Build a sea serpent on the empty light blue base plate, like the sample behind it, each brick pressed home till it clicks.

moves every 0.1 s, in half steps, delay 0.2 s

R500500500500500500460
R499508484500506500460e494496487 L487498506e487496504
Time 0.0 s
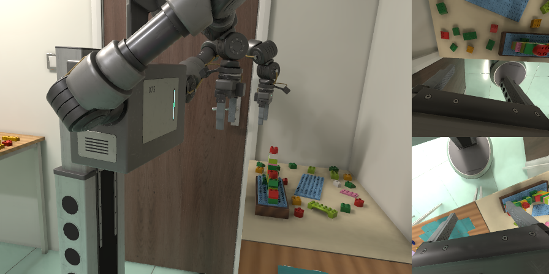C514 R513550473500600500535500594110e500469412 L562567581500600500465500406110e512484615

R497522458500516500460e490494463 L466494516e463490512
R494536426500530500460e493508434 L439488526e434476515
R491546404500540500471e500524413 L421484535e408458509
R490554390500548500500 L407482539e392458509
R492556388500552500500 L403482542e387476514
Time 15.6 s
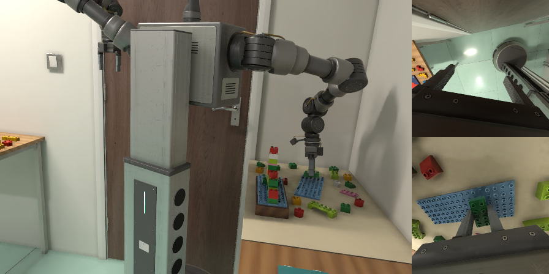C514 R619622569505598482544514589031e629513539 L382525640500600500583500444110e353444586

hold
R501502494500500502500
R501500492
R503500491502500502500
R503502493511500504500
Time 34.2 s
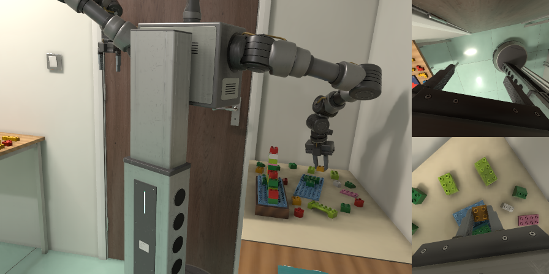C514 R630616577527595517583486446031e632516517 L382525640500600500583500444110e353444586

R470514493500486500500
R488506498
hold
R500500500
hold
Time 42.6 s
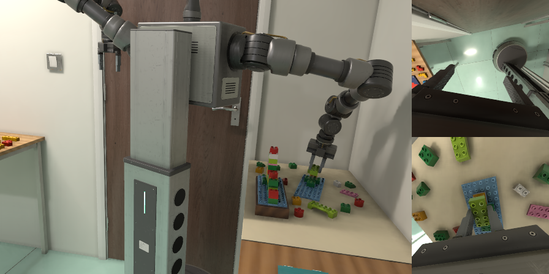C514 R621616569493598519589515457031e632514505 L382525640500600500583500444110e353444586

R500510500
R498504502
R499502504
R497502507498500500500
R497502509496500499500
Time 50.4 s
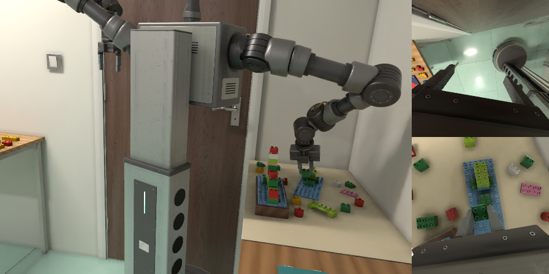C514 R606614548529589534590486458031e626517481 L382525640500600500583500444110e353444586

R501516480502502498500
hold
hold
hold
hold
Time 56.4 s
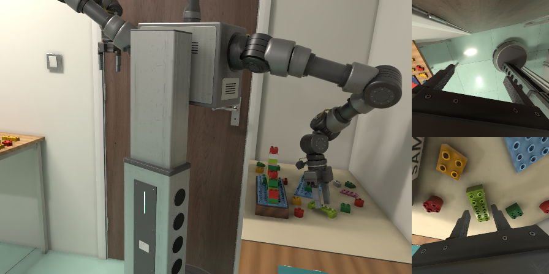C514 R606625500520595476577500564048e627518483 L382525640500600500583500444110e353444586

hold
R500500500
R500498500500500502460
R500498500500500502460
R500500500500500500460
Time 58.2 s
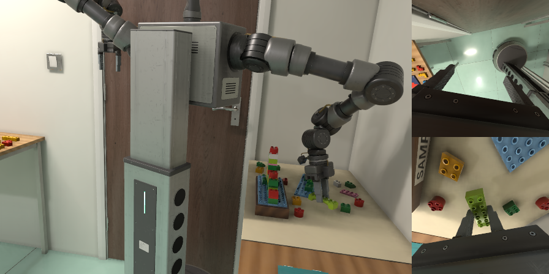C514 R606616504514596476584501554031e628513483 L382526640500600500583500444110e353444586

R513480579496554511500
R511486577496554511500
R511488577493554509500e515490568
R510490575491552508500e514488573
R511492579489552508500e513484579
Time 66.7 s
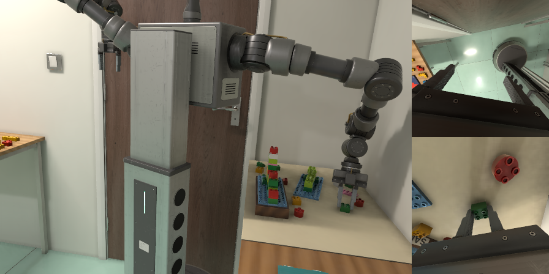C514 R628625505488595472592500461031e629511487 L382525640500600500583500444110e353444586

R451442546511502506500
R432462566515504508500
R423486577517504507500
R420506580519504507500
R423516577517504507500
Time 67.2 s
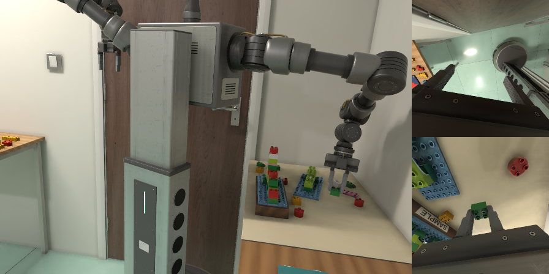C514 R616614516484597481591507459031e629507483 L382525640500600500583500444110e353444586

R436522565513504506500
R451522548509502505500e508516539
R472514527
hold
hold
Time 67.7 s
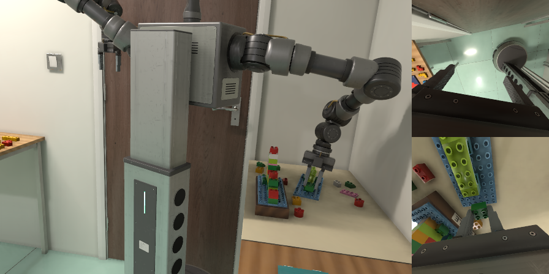C514 R602618530480598491590515458031e630511492 L382525640500600500583500444110e353444586

hold
R500500500
R500504500
R502514500
R502520500
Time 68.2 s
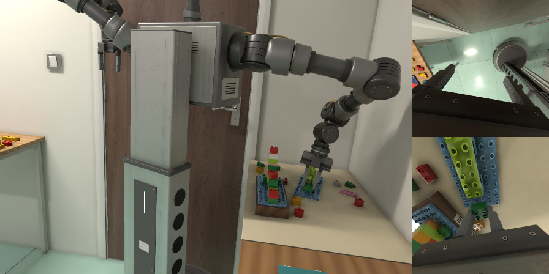C514 R602619530480598491590515458031e630512492 L382525640500600500583500444110e353444586

R502522500
R500518500
R500514500
hold
R498504502
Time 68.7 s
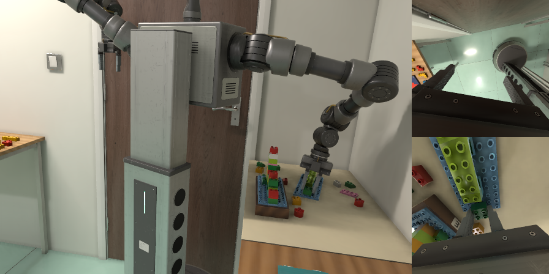C514 R602623530480598491590515458031e630514494 L382525640500600500583500444110e353444586

R497500505
R497500507
R497500509493500497500
R499502506485500494500
R499502506476500492500
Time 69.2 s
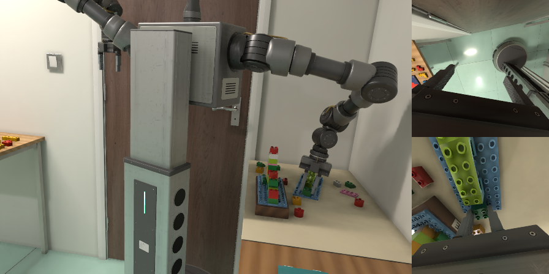C514 R602624531480598490590514458031e631515496 L382525640500600500583500444110e353444586

R499504506474500490500
R499506506478500491500
R500512502487500494500
R500516500
R500522500
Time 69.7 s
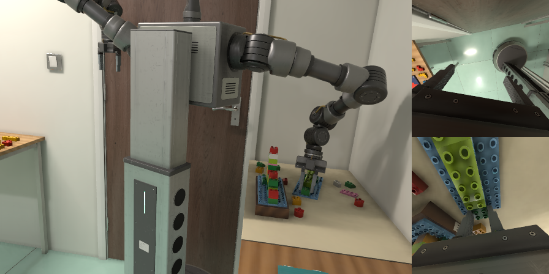C514 R601624532487595473590500457031e632518511 L382526641500600500583500444110e353444586

R500520500
hold
hold
hold
hold
R500510500
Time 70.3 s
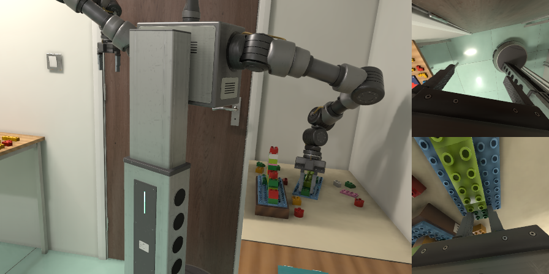C514 R601625532487595472590500457031e632519512 L382526640500600500583500444110e353444586

R500504500500500502511
R500502500
hold
hold
R500494498
R500474498
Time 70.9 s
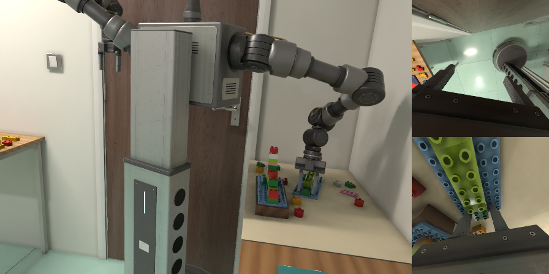C514 R601625533487595472590500457042e632519512 L382525640500600500583500444110e353444586

R500454498502506498506e506468485
R495448495503522491500
R488458486504540485500
R483472481505552481500
R480482475507556481500
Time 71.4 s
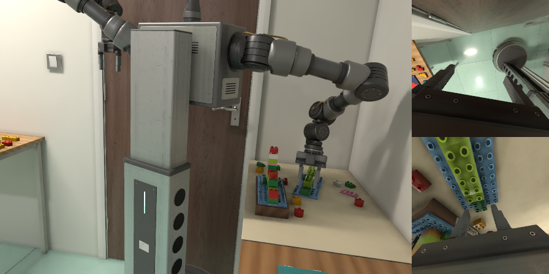C514 R601617532488596475586498449048e632513506 L382525640500600500583500444110e353444586

R477490473507556483500
R477494473508556485500
R478498475508556487500
R478500475510556486500
R478500475510558488500
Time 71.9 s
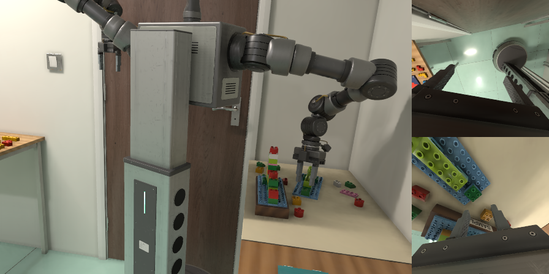C514 R596614526493599485553491416048e631512494 L382525640500600500583500444110e353444586

R477502473510558488500
R477506471511558490500
R477508471511554492500
R477510469509542494500
R477512471508530497500
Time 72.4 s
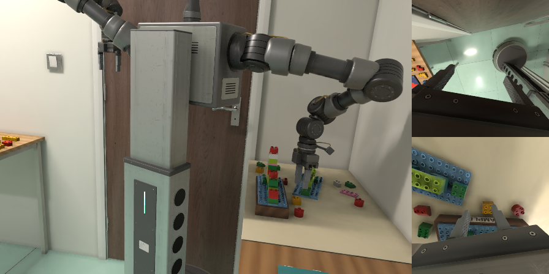C514 R590614519498600496507496400048e627512482 L382525640500600500583500444110e353444586

R485510480
hold
R498500500500500500500
hold
hold
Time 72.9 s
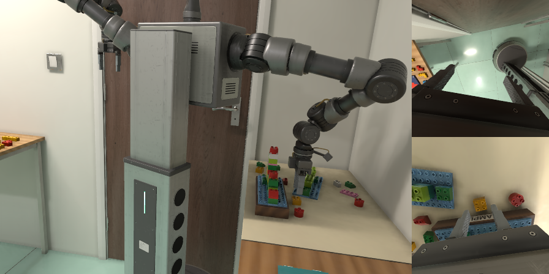C514 R587616515500600500489501401048e625512477 L382525640500600500583500444110e353444586

hold
R500516500
R502532502
R502544500500498500500e505518519
R502544502
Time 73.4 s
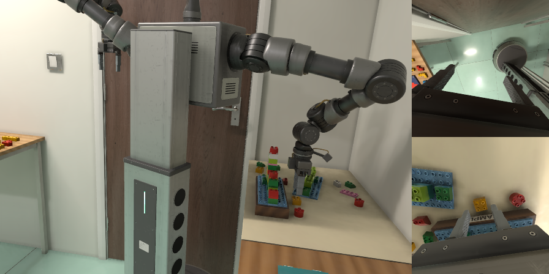C514 R587619515500600500489500401048e626514478 L382525640500600500583500444110e353444586

R500538500
R500528500
R500516498
hold
hold
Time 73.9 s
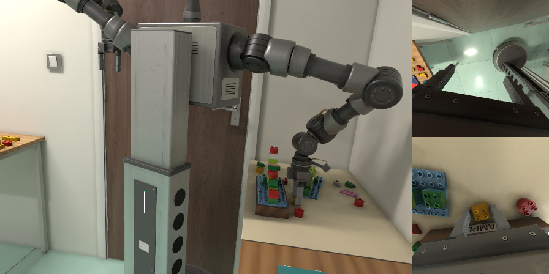C514 R587627515500600500490500401048e626518481 L382525640500600500583500444110e353444586

R500500502500500500460
R500500502500500500460
R500500500500500500460
R500500500500500500464
hold
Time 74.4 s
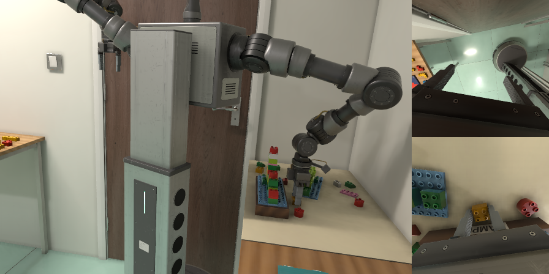C514 R587627515500600500490500401031e626518481 L382525640500600500583500444110e353444586

hold
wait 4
R500474500
R501448504500496500500
R511434516496478499500
R520438533494458499500
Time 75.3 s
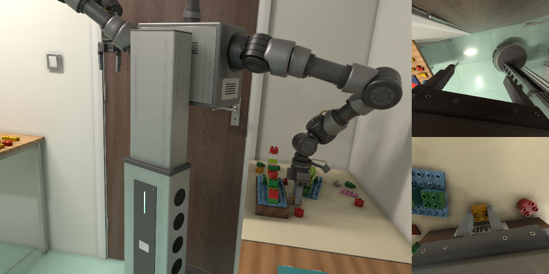C514 R587624515500600501490501401031e626515480 L382525640500600500583500444110e353444586

R532450546489444498500
R537462553488442498500
R537472555488442498500
R535476555490442500500e517490580
R535480553488444502500
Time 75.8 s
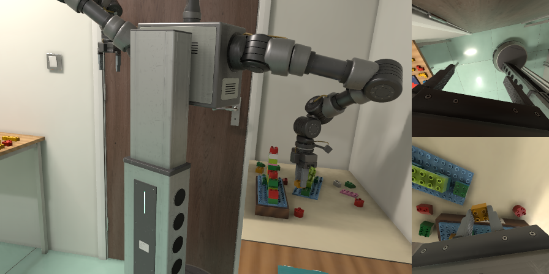C514 R593612524502600495527494404031e630512492 L382525640500600500583500444110e353444586

R535484555488444502500
R536488557488444504500
R536492559488442504500
R538496561489444506500
R539502563489448506500e502486575
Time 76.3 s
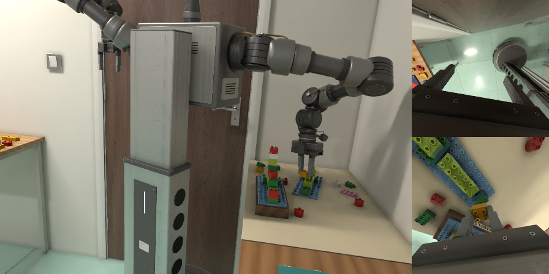C514 R602608539505599486572487432031e633510509 L382525640500600500583500444110e353444586

R536510557490460504500e501482571
R530514548494472501500e499488557
R517512530498486500500e499496531
hold
hold
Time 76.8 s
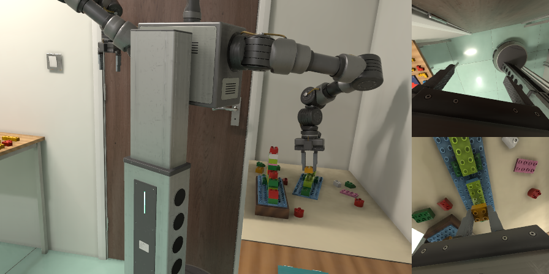C514 R610609551507598481589485457031e633508524 L382526641500600500583500444110e353444586

R500500498
hold
R500504500
R500514498
R500520498500500502500
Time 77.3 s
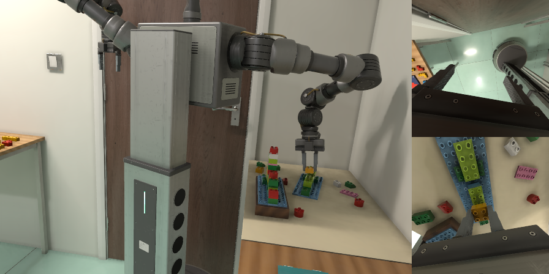C514 R610610552507598481589485458031e633508524 L382525640500600500583500444110e353444586

R502522498
R502518500
R500514500
R500508500
R502502498
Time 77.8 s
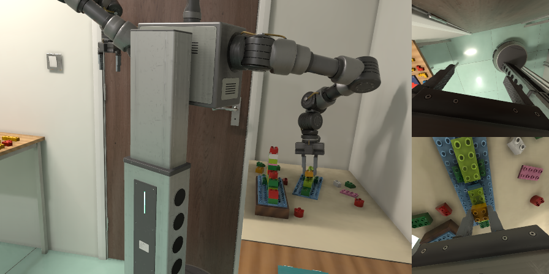C514 R610614552506598481590486458031e632511524 L382525640500600500583500444110e353444586

R501500494
R503500491
R503502491506500501500
R501502494515500506500
R501502494524500508500
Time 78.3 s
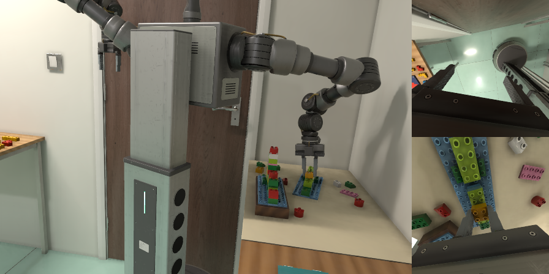C514 R610615551506598483590487458031e633511522 L382525640500600500583500444110e353444586

R501504494526500510500
R501508496523500506500
R500512498513500504500
R500516500506500501500
R500520500
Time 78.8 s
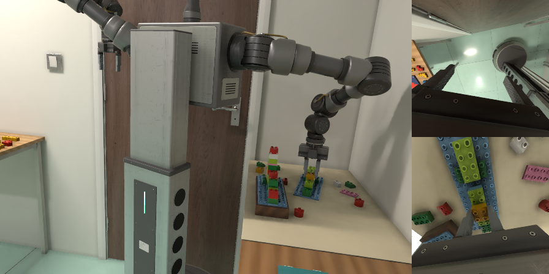C514 R611616550501600500590499457031e633510505 L382525640500600500583500444110e353444586

R500518500
hold
hold
hold
hold
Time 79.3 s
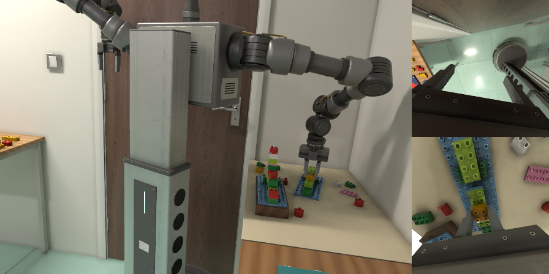C514 R611616550501600501590500457031e633511505 L382526640500600500583500444110e353444586

R500510500
R500504500498500502511
R500502500
hold
hold
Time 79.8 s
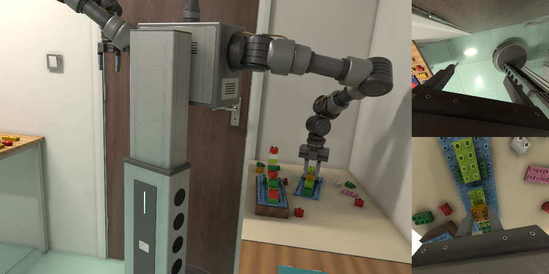C514 R611616550500600500590500457035e633511505 L382526640500600500583500444110e353444586

R500494500500502500500
R498472500500504500500
R496450503500510502506
R487446508501526506500
R476458512502546512500e501478494
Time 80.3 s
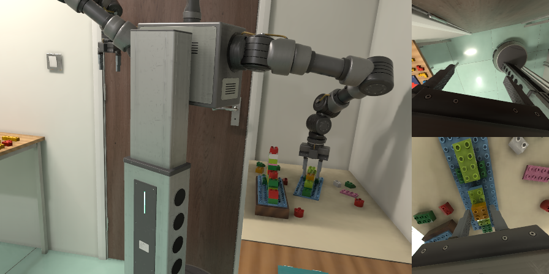C514 R610612550500600500589501454048e633509504 L382525640500600500583500444110e353444586

R466474518500558514500
R463486520499562516500
R463496522499562516500
R461502521497562517500
R463506520494562515500
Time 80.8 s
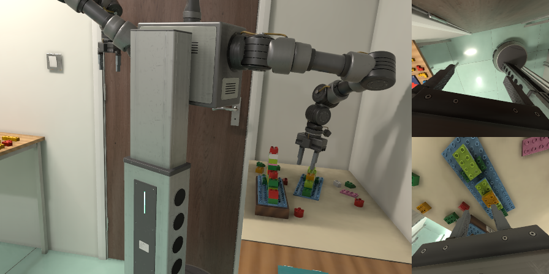C514 R602606554488599504555510417048e633506504 L382525640500600500583500444110e353444586

R463510520492560515500
R465514520493560517500
R466520518491560518500e500514512
R468524517489560518500e499518516
R468530515489556518500e499520516
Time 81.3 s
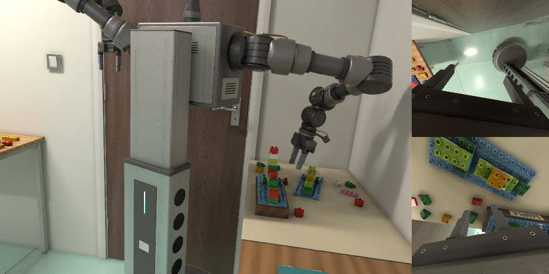C514 R594608559478597506511508401048e633510507 L382526640500600500583500444110e353444586

R470532515490546514500e496528515
R474532514493532509500e497526517
R484522511497518505500
hold
hold
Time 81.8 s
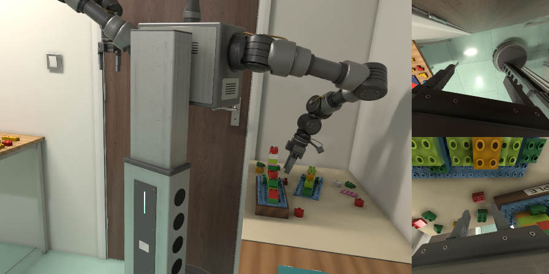C514 R588615562470595507477500403048e632516511 L382525640500600500583500444110e353444586

hold
hold
R500516500500498500500
R500532500500496500500
R498544498
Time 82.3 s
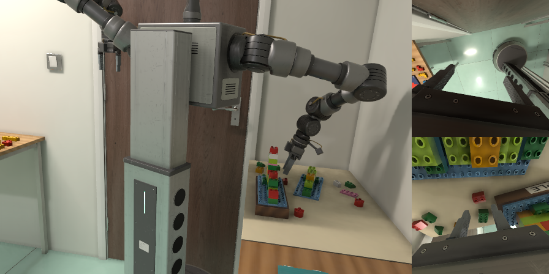C514 R588616562470595508476500403048e632516511 L382525640500600500583500444110e353444586

R500544500
R500538500
R500530500
R500516500
hold
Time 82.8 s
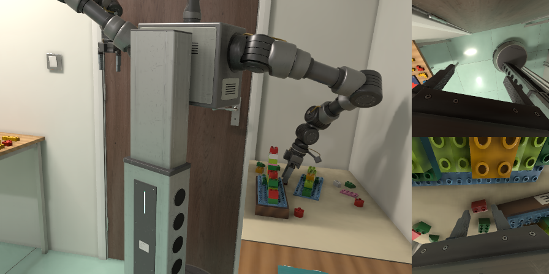C514 R587626562470595507478500403048e631522514 L382525640500600500583500444110e353444586

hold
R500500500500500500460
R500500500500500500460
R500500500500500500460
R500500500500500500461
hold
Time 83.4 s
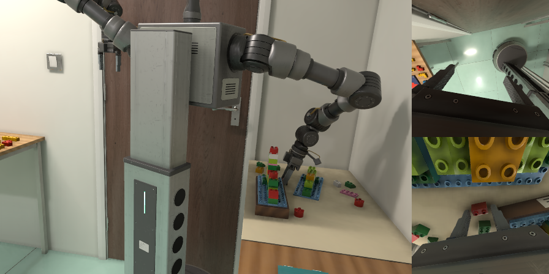C514 R587627562470595507478500403031e631522514 L382525640500600500583500444110e353444586

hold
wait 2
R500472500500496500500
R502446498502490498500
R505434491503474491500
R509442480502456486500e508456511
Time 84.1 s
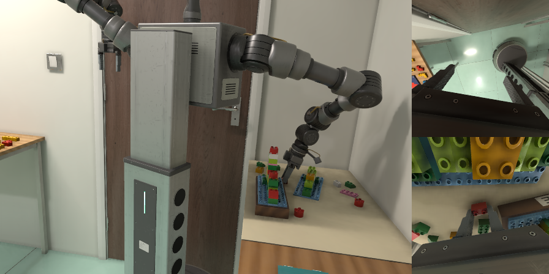C514 R587622562470595507480501402031e631519513 L382525640500600500583500444110e353444586

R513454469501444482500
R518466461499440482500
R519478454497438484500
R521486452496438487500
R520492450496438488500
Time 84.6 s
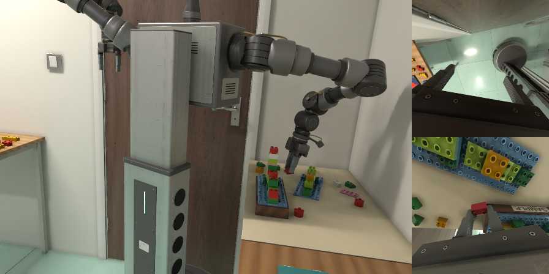C514 R591611555482598497524502403031e633511513 L382526640500600500583500444110e353444586

R522496448494440489500
R520500448492440489500
R520504448490440489500
R522510448489440492500e501500508
R524514446487442494500
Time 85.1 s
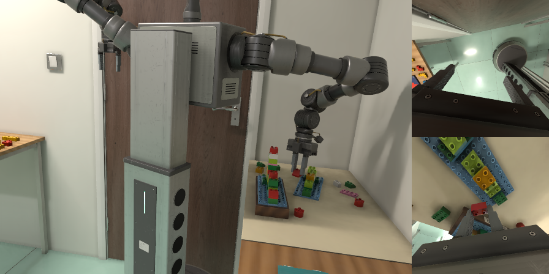C514 R596610542496599487568493427031e633510513 L382525640500600500583500444110e353444586

R522516448489454496500
R517516453491466497500
R511510468
hold
R502500498500500500500
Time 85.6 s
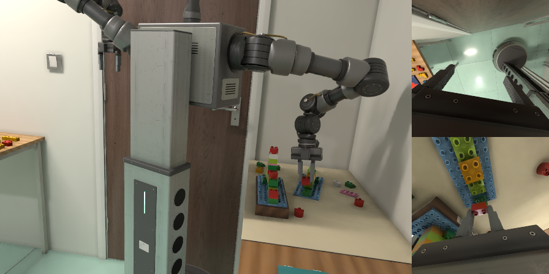C514 R601614531505598479589486456031e633512511 L382525640500600500583500444110e353444586

hold
hold
R500508500
R500518500500498500500
R500524500
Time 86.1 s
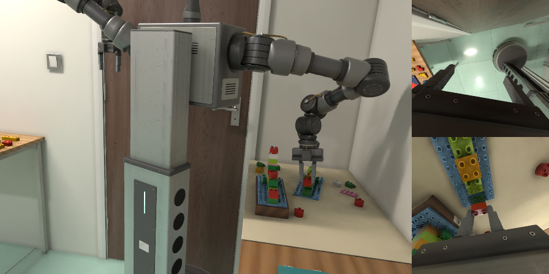C514 R601614531505598479589486456031e633512511 L382525640500600500583500444110e353444586

R500522502
R500516502
R500510500
R502504502
R504502501
